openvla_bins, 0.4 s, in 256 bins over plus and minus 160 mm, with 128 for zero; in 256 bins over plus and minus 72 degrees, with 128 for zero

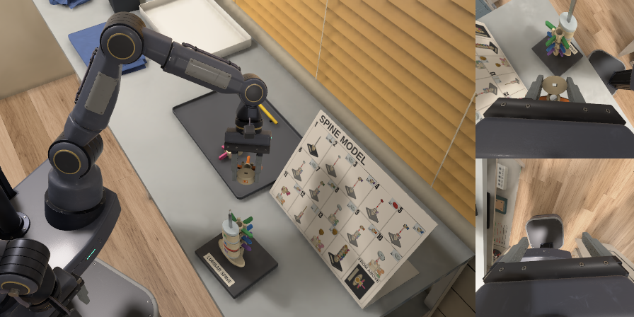R -336 314 968, 0 65 76, -53 65 -55, 110. L 20 46 1281, -5 94 34, -99 -8 8, 46. Base. Camera 1981, -1 -65 -76

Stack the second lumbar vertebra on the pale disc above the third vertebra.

128 128 128 128 128 128 255 122 141 56 128 158 164 94 128 128 128
